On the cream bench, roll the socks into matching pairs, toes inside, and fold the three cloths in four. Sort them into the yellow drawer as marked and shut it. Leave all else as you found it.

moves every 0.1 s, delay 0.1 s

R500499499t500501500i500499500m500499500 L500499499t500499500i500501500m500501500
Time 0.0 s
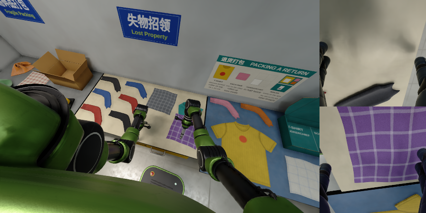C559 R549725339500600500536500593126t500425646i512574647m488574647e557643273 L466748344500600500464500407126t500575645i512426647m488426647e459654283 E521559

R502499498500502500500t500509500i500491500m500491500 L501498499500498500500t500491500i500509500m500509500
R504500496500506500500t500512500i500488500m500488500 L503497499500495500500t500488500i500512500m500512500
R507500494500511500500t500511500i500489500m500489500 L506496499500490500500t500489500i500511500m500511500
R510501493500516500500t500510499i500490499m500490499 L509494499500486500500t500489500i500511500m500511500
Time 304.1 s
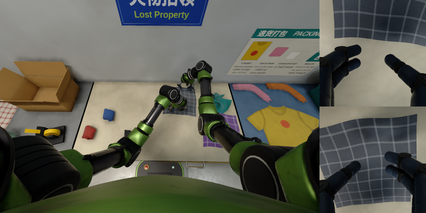C562 R550695393501600507599500487036t500473645i512526646m488527646e561638300 L534693347500600507600501492036t500527646i512474647m488474647e467649274 E500562

R489523516502498500500 L515527513496501499500
R492519510 L509522508497501500500
R496511504 L505513504
hold
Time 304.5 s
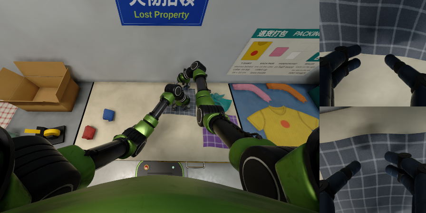C562 R545703399501600508599500490036t500473645i512526646m488527646e560632308 L540703352500600501600500490036t500527646i512474647m488474647e473645282 E500562

L500501499
hold
hold
R500504500 L499504500
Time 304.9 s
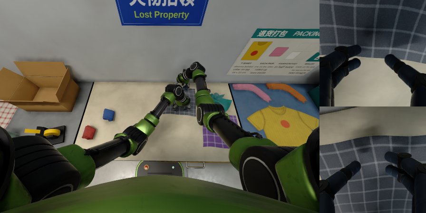C562 R545704400501600509599500490036t500473645i512526646m488527646e560631309 L541705352500600500599500490036t500527646i512474647m488474647e473644283 E500562

R500509500 L499509501
R500512501499500500500 L499512501
R500512501 L499513501
R500512501 L499513501
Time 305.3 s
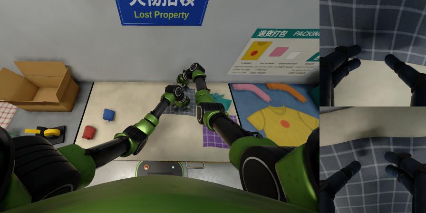C562 R545707401501600508599500490036t500473645i512526646m488527646e560630310 L541707353500600500599500490036t500527646i512474647m488474647e474644284 E500562

R500512499499500500500 L499512501
R500507499 L499508500
hold
hold
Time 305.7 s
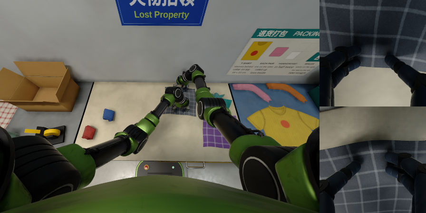C562 R546712401501600507600500490036t500473645i512526646m488527646e560626314 L540712353500600500599500490036t500527646i512474647m488474647e474643284 E500562

Rm500499501
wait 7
R499500498m500500499 L499501499
L499502499
L499503499
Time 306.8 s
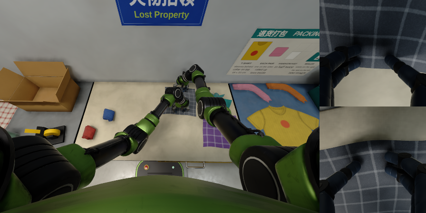C562 R546712401501600507599500490036t500473645i512526646m488526646e560626314 L540712354500600500599500490035t500527646i512474647m488474646e474643285 E500562

R499500499 Li500499500
R499501499
Rm500500501
hold
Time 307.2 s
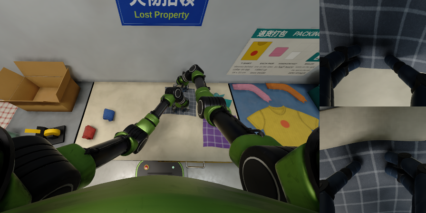C562 R546712401501600507599500490036t500473645i512526646m488526646e560626315 L541712354500600500599500490036t500527645i512474647m488474646e474643285 E500562

hold
Rt500505500i500495500m500496501 L499502499t500495500i500505500m500504500
hold
Rt500505500i500495500m500496500 Lm500504500
Rt500505500i500495500m500495500 Lt500495500i500505500m500504500
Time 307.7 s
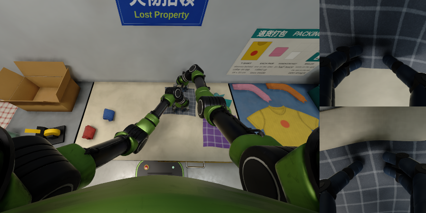C562 R546712402501600507599500490029t500477645i512522647m488523646e560626315 L541712354500600500599500490029t500523645i512478646m488477646e474643285 E500562

Rt500505500i500495500 Lt500496500i500505500m500504500
Rt500505500i500495500m500496500 Lt500496500m500504500
Rt500505500i500495500m500496501 Lt500496500i500504500m500504500
Rt500505500i500495500m500496501 Lt500496500i500504500m500504500
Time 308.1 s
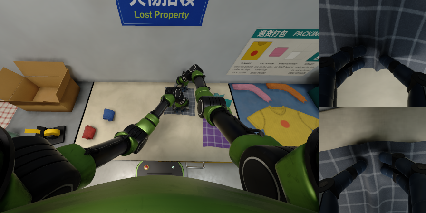C562 R545712402501600507599500490019t500482645i512517647m488519646e560626315 L541712354500600500599500490020t500519645i512482646m488481646e474643285 E500562

Rt500505500i500495500m500496501 Lt500496500i500504500
Rt500505500i500495500m500496500 Lt500496501i500504501m500504501
Rt500505500i500495500m500496500 Lt500496501i500504501
Rt500505500i500495500m500496500 Lt500496500i500504500m500504500
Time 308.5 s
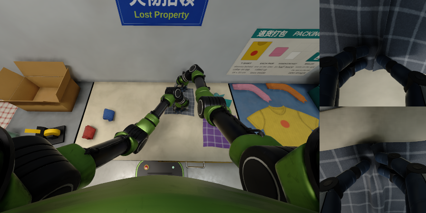C562 R546712402501600507599500490008t500488645i512512647m488514646e560626315 L541712354500600500599500490011t500514645i512487647m488485646e474643285 E500562

Rt500505500i500495500m500496501 Lt500495500i500505500m500505500
Rt500505500i500495500m500496501 Lt500495500i500506500m500505500
R500502498t500505500i500495500m500496501 Lt500496500m500504500
R500502498t500506500i500494500m500495500 Lt500495500i500505500m500505500
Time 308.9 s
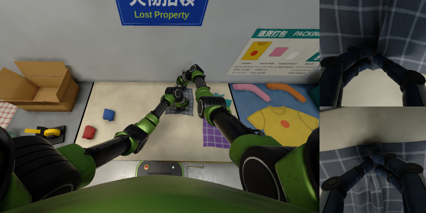C562 R545712402501600507599500490000t500492646i512507647m488510647e560626315 L541712354500600501599500490001t500509645i512492647m488490646e474643285 E500562

R500502498t500502499i500493499m500495500 Lt500495500i500506500m500505500
R500502498m500494500 L499503498t500497500m500505500
R500502498t500505498i500496498m500497499 Lt500500499i500502499m500506499
Rt500511496i500493497m500495498 L499503498m500507499
R499501498t500516494i500490495m500492496 Lt500495498i500505498m500504498
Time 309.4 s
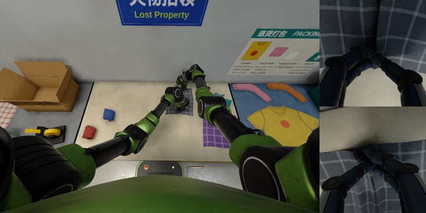C562 R546712402501600507599500490000t500491647i512504648m488507647e560625315 L541712354500600501599500490000t500508647i512493648m488493648e474643285 E500562

Rt500517492i500488494m500490495 Lt500490496i500508497m500506497
Lt500485493i500512495m500509495
Rm500490495 L499502498t500484493i500513494m500511495
R500502498
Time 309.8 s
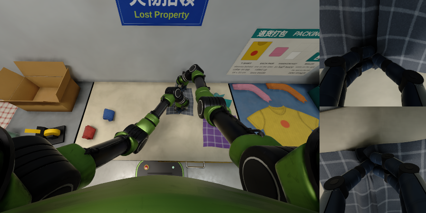C562 R545712402501600507600500490000t500493647i512505648m488506647e560626315 L541712354500600500599500490000t500507646i512495647m488494647e474643285 E500562

hold
R500501498
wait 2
L499503498
hold
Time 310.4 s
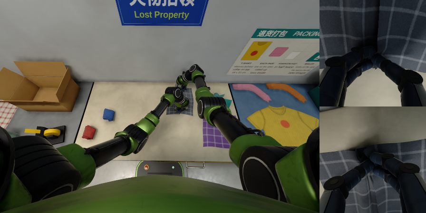C562 R545712402501600507600500490000t500493646i512505647m488506646e560626315 L541712354500600500599500490000t500506646i512495647m488494647e474643285 E500562

hold
L499502498
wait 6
L498503498
hold
hold
R500497498 L499498498
R500491498 L498493497
R500483497 L499485496501500500500
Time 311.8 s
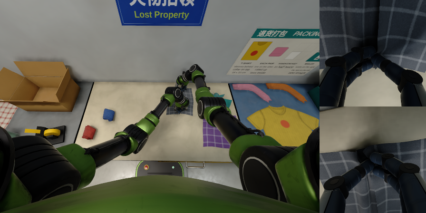C562 R545711401501600507600500490000t500494646i512505647m488506646e560626314 L541711354500600500599500490000t500506645i512495647m488494647e474643285 E500562

R500476497 L499478496
R499473496 L499473495
R499472496 L499472495501500500500
R499473495 L498473494501500500500
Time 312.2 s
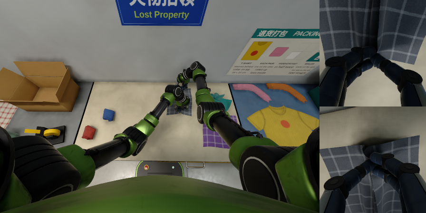C562 R545704400501600507599500490000t500494646i512505648m488506646e560630310 L540704353500600502599500490000t500506645i512495647m488494647e473644283 E500562

R500473493 L498474492501500500500
R500475489501501500500 L497475489502501500500
R500476486501502500500 L497476485503502500500
R499478482502503500500 L496478482503502500500
